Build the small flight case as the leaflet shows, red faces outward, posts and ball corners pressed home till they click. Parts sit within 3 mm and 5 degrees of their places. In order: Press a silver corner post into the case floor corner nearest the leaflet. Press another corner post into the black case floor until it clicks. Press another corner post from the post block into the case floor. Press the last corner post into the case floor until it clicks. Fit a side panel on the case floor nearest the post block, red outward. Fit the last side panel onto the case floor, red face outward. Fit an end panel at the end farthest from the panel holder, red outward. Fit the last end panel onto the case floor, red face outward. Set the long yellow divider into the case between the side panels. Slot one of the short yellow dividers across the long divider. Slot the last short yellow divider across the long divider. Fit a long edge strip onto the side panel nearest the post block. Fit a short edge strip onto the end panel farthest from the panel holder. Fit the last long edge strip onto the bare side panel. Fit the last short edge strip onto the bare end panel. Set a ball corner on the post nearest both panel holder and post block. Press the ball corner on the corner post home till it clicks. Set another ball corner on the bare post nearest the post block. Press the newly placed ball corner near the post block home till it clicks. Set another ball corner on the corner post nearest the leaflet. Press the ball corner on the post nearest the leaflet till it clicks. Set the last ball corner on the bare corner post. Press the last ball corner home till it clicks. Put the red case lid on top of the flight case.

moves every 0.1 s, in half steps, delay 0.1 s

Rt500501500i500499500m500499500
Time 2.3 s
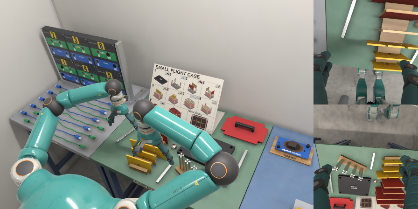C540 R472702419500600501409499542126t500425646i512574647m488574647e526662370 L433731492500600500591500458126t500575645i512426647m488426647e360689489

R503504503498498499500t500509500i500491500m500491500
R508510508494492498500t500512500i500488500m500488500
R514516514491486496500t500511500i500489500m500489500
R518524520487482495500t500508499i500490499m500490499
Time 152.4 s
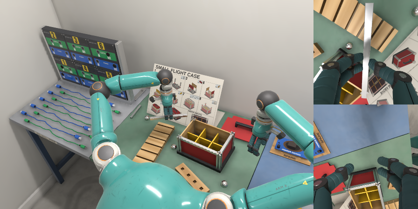C540 R575715431500600500427500431045t500468645i512530646m488530647e599668361 L493736507497600498503502600006t500512644i512489646m488489646e420680499

L601502475499536502500
L604504474500536500500
L604504474500536500500
L601504475500536500500
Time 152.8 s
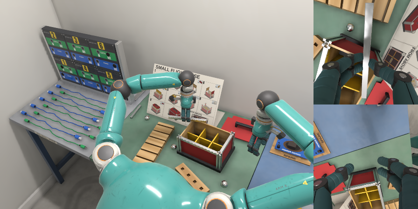C540 R575715431500600500427500431045t500468645i512530646m488530647e599668361 L516737501495600498530503595006t500512644i512489646m488489646e443682498

L601506475500536500500
L590508477499532502500
L578506480499526502500
L553504487500518500500
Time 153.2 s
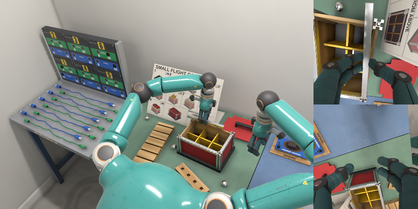C540 R575715431500600500427500431045t500468645i512530646m488530647e599668361 L536739496493600498552505585006t500512644i512489646m488489646e465684491

L532502492501512498500
L512500496
hold
L499500502
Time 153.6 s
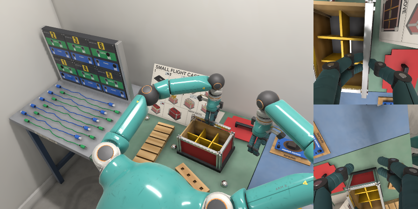C540 R575715431500600500427500431045t500468645i512530646m488530647e599668361 L540739495494600499557504582006t500512644i512489646m488489646e469685489

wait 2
L500500500
L500504500
L500510500499500502500
L501516498
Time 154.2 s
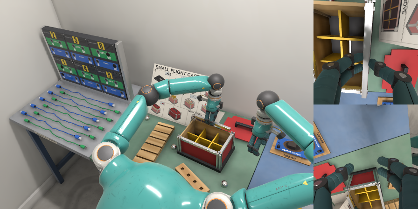C540 R575715431500600500427500431045t500468645i512530646m488530647e599668361 L540740495493600499557505582006t500512644i512489646m488489646e469686489

L501518498499500502500
L502516501
L503510499
L503508497499500497500
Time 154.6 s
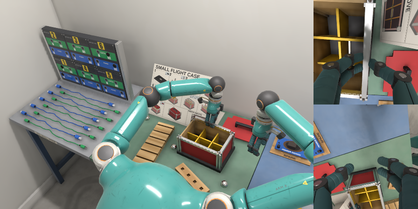C540 R575715431500600500427500431045t500468645i512530646m488530647e599668361 L540743495492600499557505582006t500512644i512489646m488489646e470687489

L501508498496500494500
L500510500496500494500
L500514500497500497500
L500512500
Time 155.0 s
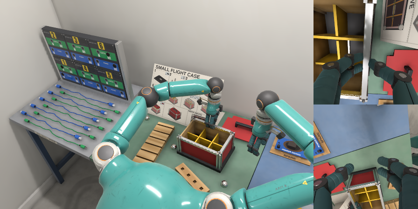C540 R575715431500600500427500431045t500468645i512530646m488530647e599668361 L540746495496600496557505582006t500512644i512489646m488489646e468689491

L500506500
hold
hold
hold
L500502500t500488495i500510496m500510496e501492498
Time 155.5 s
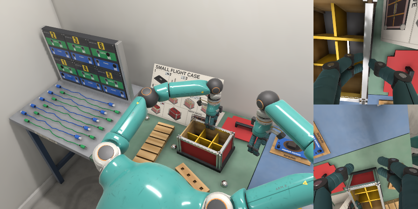C540 R575715431500600500427500431045t500468645i512530646m488530647e599668361 L540746495496600496557506582006t500512644i512489646m488489646e468689491

Lt500501500i500501500m500501500
Lt500502500i500499500m500499500
L500500500t500502500i500497500m500497500
Lt500503500i500496500m500496500
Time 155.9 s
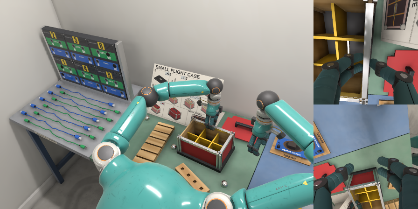C540 R575715431500600500427500431045t500468645i512530646m488530647e599668361 L540747494496600496557506582010t500515645i512488646m488488646e468688491

L500496500t500505500i500493500m500493500
L500486500t500505500
L497474501
L488466508500504500500
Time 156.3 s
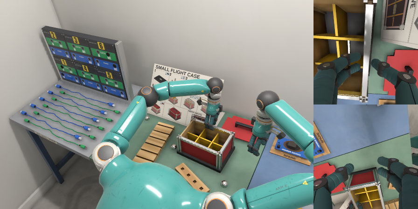C540 R575715431500600500427500431045t500468645i512530646m488530647e599668361 L540744495496600496557506582022t500520645i512481646m488481646e468687490

L474464520500510500500i500499500m500499500
L451474534500520500500t500501501i500499500
L431488545499528497500
L417496554499532497500
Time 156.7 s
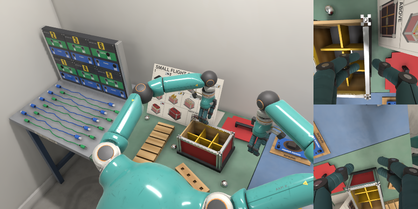C540 R575715431500600501427500431045t500468645i512530646m488530647e599668361 L530738502496600497568505573024t500521645i512480647m488481646e458684495

L410496560500534500500
L412494561500536500500
L413494559500536500500
L410496560500534500500
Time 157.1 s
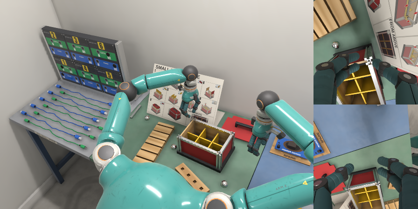C540 R575715431500600501427500431045t500468645i512530646m488530647e599668361 L510737515496600498585504552024t500521646i512480647m488481646e440685500

L410498560500534500500
L412498561502536501500
L410500560502536501500
L413500559500536500500e441500497
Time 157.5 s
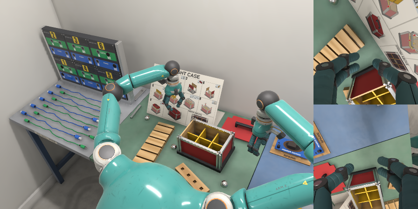C540 R575715431500600501427500431045t500468645i512530646m488530647e599668361 L490736529496600499596504528024t500521646i512480647m488480646e424686501

L410504560500536500500e444496494
L412510561500536500500
L412520561500536500500
L413532559502534501500
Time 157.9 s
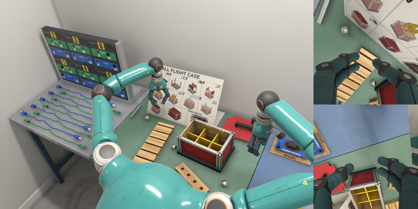C540 R575715431500600500427500431045t500468645i512530646m488530647e599668361 L470739542496600500600504501024t500521646i512480647m488480646e412687499

L417542554502532501500
L422552552501532503500
L427562552499532502500
L425568551500530500500
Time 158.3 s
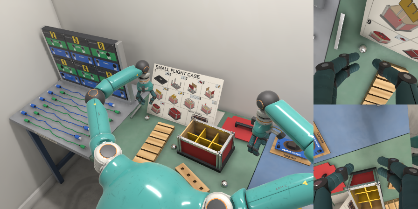C540 R575715431500600501427500431045t500468645i512530646m488530647e599668361 L453750554495600501597505477024t500521646i512480647m488480646e405692499

L427568550502528501500
L434562544502526501500
L446554536502524501500
L464538524502516501500
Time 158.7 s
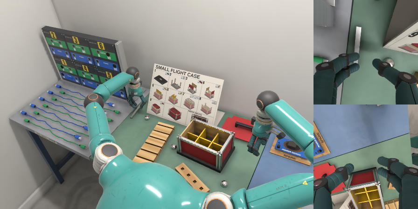C540 R575715431500600501427500431045t500468645i512530646m488530647e599668361 L438764564495600502591506458024t500521646i512480647m488480646e402699499

L479522515500510500500
L490508509
L497502503
hold
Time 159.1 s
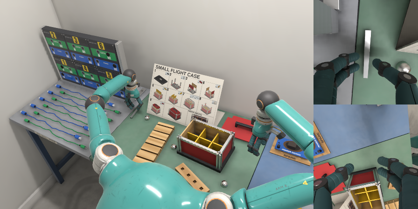C540 R575715431500600501427500431045t500468645i512530646m488530647e599668361 L435767566495600502589506454024t500521646i512480647m488480646e403700499

hold
L501514498
L501528498
L501532498
L500528500
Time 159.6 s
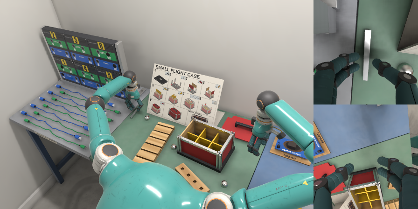C540 R575715431500600500427500431045t500468645i512530646m488530647e599668361 L435771566495600502589506454024t500521646i512480647m488480646e403702499

L500520500
hold
hold
hold
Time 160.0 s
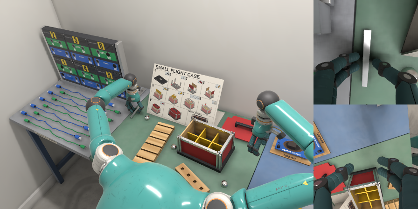C540 R575715431500600501427500431045t500468645i512530646m488530647e599667361 L435774566495600502589505454023t500521645i512480647m488480646e403703499

Lt500495500i500505500m500505500
hold
Lt500495500i500505500
Lt500495500i500505500m500505500
L498502499t500495500i500505500m500505500
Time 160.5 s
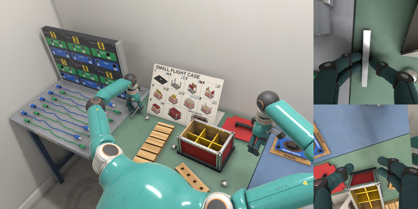C540 R575715431500600500427500431045t500468645i512530646m488530647e599668361 L435774566495600502589505454013t500516645i512485647m488486646e403703499

Lt500495500i500505500
Lt500501500i500502500m500501500
Lt500491496i500507497m500507497
Lt500481490i500514493m500514493
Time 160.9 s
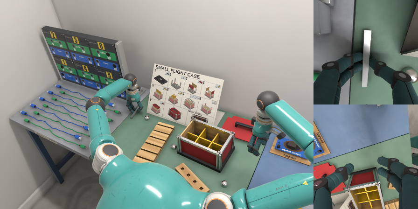C540 R575715431500600500427500431045t500468645i512530646m488530647e599668361 L435774566495600503589505454009t500514645i512488647m488488647e403703499

Lt500474485i500519490m500520490
L500494500t500475486m500519491
L503482499t500476487
L510466491
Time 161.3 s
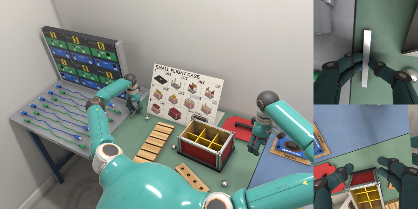C540 R575715431500600500427500431045t500468645i512530646m488530647e599668361 L435772566495600502589506454006t500512644i512489646m488489646e403702499

L522452479e490468494
L535440467501502498500
L549428455
L555422445500504500500
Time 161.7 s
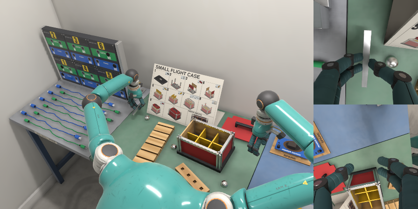C540 R575715431500600500427500431045t500468645i512530646m488530647e599667361 L443759559496600503588505453006t500512644i512489646m488489646e400695497

L562420439500504500500
L568428435501502498500
L574438431501504498500
L578454426500504500500
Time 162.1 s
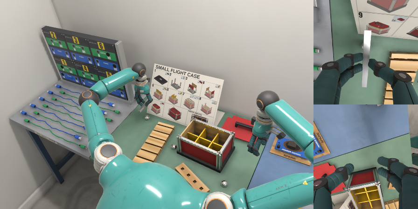C540 R575715431500600500427500431045t500468645i512530646m488530647e599667361 L458743544497600505587505451006t500512644i512489646m488489646e400689496

L582470422501504498500e524480504
L586482419501504498500
L586492419501504498500
L587498417503506499500
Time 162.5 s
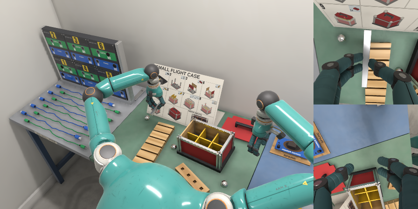C540 R575715431500600500427500431045t500468645i512530646m488530647e599668361 L476739526498600506585505448006t500512644i512489646m488489646e407686498

L586502419
L586502419501504498500
L587500417501506498500
L582498423501504498500e570488503
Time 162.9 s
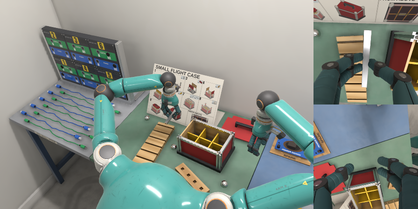C540 R575715431500600500427500431045t500468645i512530646m488530647e599668361 L496739508499600508583506445006t500512644i512489646m488489646e421686501

L571500434501504498500
L554500449
L534502466
L518500482
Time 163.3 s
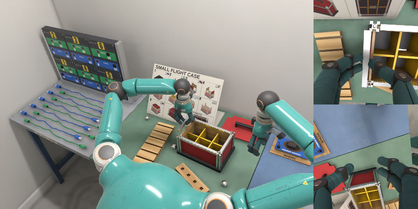C540 R575715431500600500427500431045t500468645i512530646m488530647e599668361 L508739496500600509582505443006t500512644i512489646m488489646e434684500

L507500494
hold
hold
L499506502
L499514502500502500500
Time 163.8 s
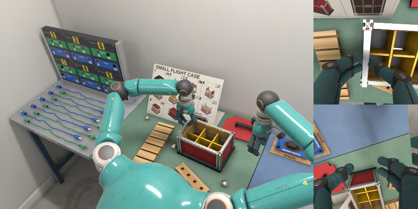C540 R575715431500600500427500431045t500468645i512530646m488530647e599668361 L509739495500600509582505443006t500512644i512489646m488489646e435685500

L499516502
L500516500
L501514498
L499510497
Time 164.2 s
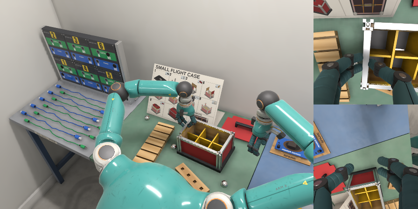C540 R575715431500600500427500431045t500468645i512530646m488530647e599668361 L509742495500600509582505443006t500512644i512489646m488489646e435686501

L498508499497500501500
L498506499495500502500
L500504500494500504500
L500506500493500506500
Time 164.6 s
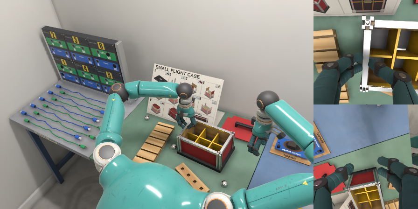C540 R575715431500600500427500431045t500468645i512530646m488530647e599668361 L508744495499600506582504443006t500512644i512489646m488489646e435687501

L500512500
L500514500497500501500
L500510500t500477488i500519491
hold
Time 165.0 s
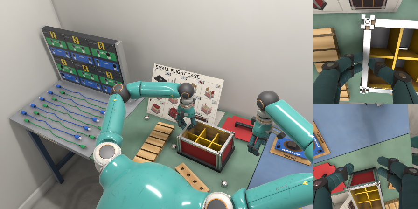C540 R575715431500600500427500431045t500468645i512530646m488530647e599668361 L508746495497600503582505442006t500512644i512489646m488489646e436689501

hold
Lt500483492i500514494m500515494
L500502500t500494497i500505498m500505498
Lt500501500i500499500m500499500
L500500500t500502500i500498500m500498500
Lt500503500i500497500m500497500
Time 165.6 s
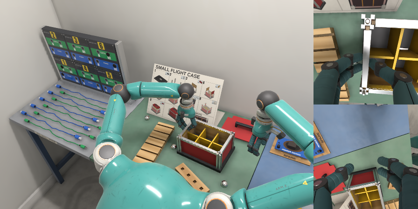C540 R575715431500600500427500431045t500468645i512530646m488530647e599668361 L508746495497600503582505442010t500514645i512487646m488487646e436689501

L500496500t500504500i500496500m500496500
L500486500t500513500i500487500m500487500
L500474500500498500500t500513500i500486500m500486500
L496464498498490499500t500511500
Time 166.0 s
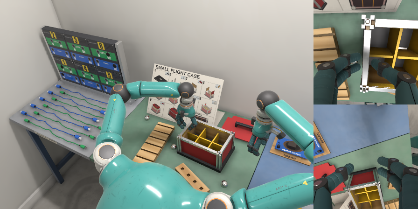C540 R575715431500600500427500431045t500468645i512530646m488530647e599668361 L508744495497600503582505443030t500524645i512477646m488477646e436687501

L490458498498480499500t500505500
L482468497497468497500t500502501
L476482494495456496500
L473492493493448497500
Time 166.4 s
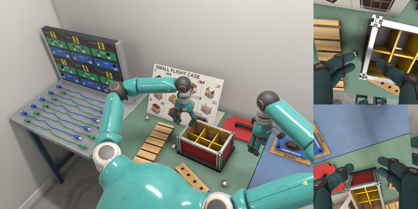C540 R575715431500600501427500431045t500468645i512530646m488530647e599668361 L505737495498600500593501464041t500529645i512472646m488472646e431684500

L468498493493440497500e458490498
L464502492493432497500
L463502491490430498500
L463514491489432500500
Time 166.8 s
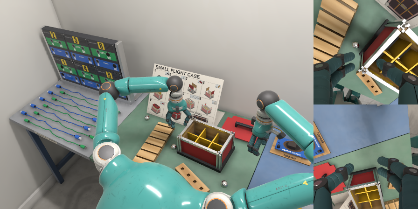C540 R575715431500600501427500431045t500468645i512530646m488530647e599667361 L497737493502600494599498513041t500529646i512472646m488471646e421683500

L466530492489438500500
L474564494491452501500
L482592497493466501500
L488598497495476502500e487534505
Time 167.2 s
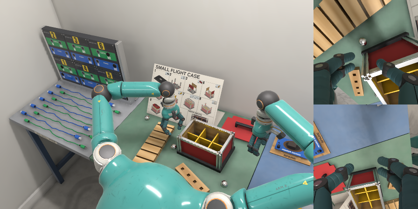C540 R575715431500600501427500431045t500468645i512530646m488530647e599668361 L492750491505599489587501549041t500529646i512471646m488471646e414688500

L490590498497482501500e494530504
L493564497498488499500e497526503
L496538498498492499500e499516502
L500518500
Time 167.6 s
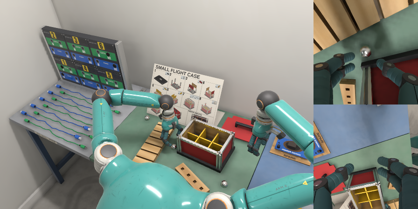C540 R575715431500600501427500431045t500468645i512530646m488530647e599668361 L490764491506599487582502557041t500529646i512471646m488471646e412694501

L500506500
hold
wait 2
L499508502
L499516502
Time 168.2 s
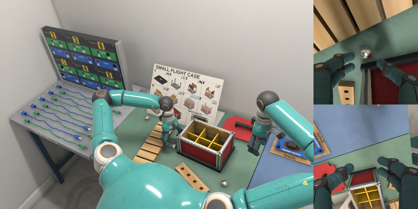C540 R575715431500600500427500431045t500468645i512530646m488530647e599668361 L490765491506599487582502558041t500529646i512471646m488471646e413694501

L500528500
L500534500
L500530500
L500520500
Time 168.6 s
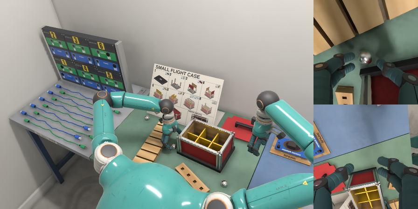C540 R575715431500600500427500431045t500468645i512530646m488530647e599668361 L490772491506599487582502558041t500529646i512471646m488471646e413697501

hold
L500502500
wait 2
Lt500495500i500504501m500504501
hold
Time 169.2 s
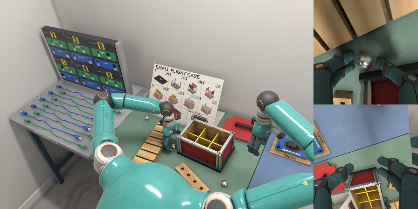C540 R575715431500600500427500431045t500468645i512530646m488530647e599668361 L490773491506599487582502557041t500529646i512472646m488472646e413698502

Lt500495500i500505500m500504500
L500502500t500495500i500506500m500506500
Lt500495500i500506500m500506500
Lt500495500i500505500m500505500
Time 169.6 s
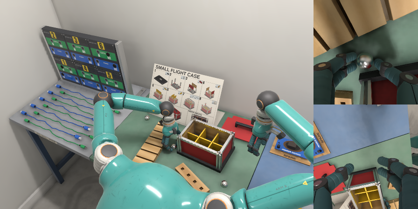C540 R575715431500600500427500431045t500468645i512530646m488530647e599668361 L490773491506599487582502558029t500523646i512476647m488477647e413698502

Lt500497500i500506500m500506500
Lt500499500i500501500m500502500
Lt500491497i500507498m500507498
Lt500483493i500512496m500513495
Lt500477490i500517494m500517493
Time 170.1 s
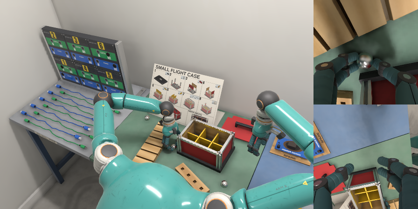C540 R575715431500600500427500431045t500468645i512530646m488530647e599668361 L490773491506599487582502558024t500521646i512479647m488480647e413698502

hold
L500494500i500517494m500517494
L500480500
L503458499
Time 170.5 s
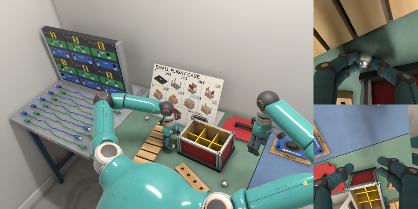C540 R575715431500600500427500431045t500468645i512530646m488530647e599668361 L490772491506599487582502557022t500519645i512480646m488481647e413697501

R500500500 L503436497
L503412497500502500500
Re501500498 L503390497500504500500e499448491
L507384494500504500500
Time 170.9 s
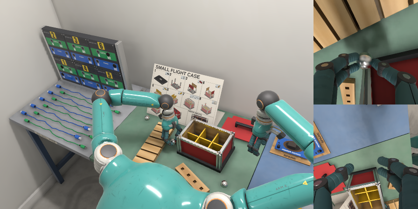C540 R575715431500600500427500431045t500468645i512530646m488530647e599668361 L490756490506599487582502557022t500519645i512480646m488481647e412689500

L510394491499504502500
L518424482499512502500
L534462466500520500500
L537494463500520500500
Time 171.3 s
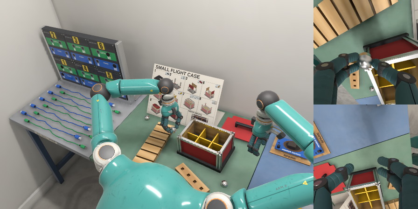C540 R575715431500600500427500431045t500468645i512530646m488530647e599668361 L494736487505599487586502551022t500519645i512480646m488481647e418682499

L527512472500514500500
L514514486498508499500
L504508495498504499500
hold
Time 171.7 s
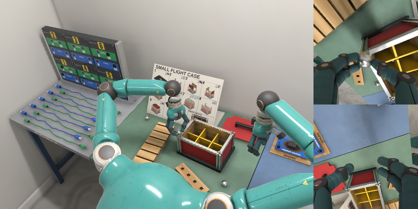C540 R575715431500600500427500431045t500468645i512530646m488530647e599668361 L499738482504599486591502542021t500519645i512480647m488482646e422684500

hold
L500502500499500497500
L500506500499500493500
L500512500
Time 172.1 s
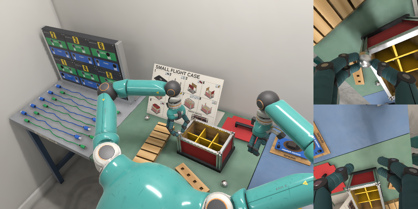C540 R575715431500600501427500431045t500468645i512530646m488530647e599668361 L499739482506599485591500542021t500519645i512480647m488482646e421684500

L500514500500500496500
L502514501
L500512500
L500508500
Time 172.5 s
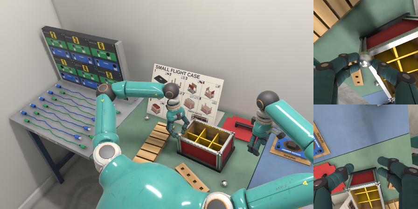C540 R575715431500600500427500431045t500468645i512530646m488530647e599668361 L499742482508599485591499542021t500519645i512480647m488482646e420686500

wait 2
L500504500t500490496i500509497m500508497
Lt500501500i500501500m500501500
Lt500502500i500499500m500499500
Lt500502500i500497500m500497500
L500502500t500503500i500496500m500496500
L500498500t500507500i500493500m500492500
